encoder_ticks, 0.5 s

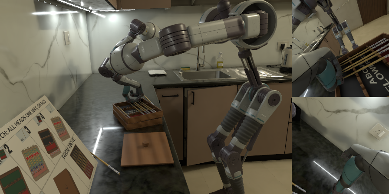R joints 74 65 -40 121 -124 82 -135, 676 -332 1066, 0 0 -100, 100 0 0, 119, tips 21 -14 152, 30 130 154, 6 130 154. L joints 109 22 -106 76 128 -89 -117, 658 32 870, -7 -1 -100, 96 27 -7, 0, tips 24 -49 133, 28 -66 135, 9 -54 83. Torso joints 470. Base. Camera 814 1361 1284, -16 -95 -28, -98 18 -4
2889,2792,1593,3424,638,2985,507,119,21,-14,152,30,130,154,6,130,154,3291,2304,837,2911,3506,1039,717,0,24,-49,133,28,-66,135,9,-54,83,470,0,0,2048

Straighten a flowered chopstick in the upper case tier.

2887,2791,1592,3423,636,2983,507,119,21,-14,152,30,130,154,6,130,155,3298,2303,825,2937,3488,1051,706,0,25,-53,132,28,-64,134,9,-55,81,471,0,0,2048
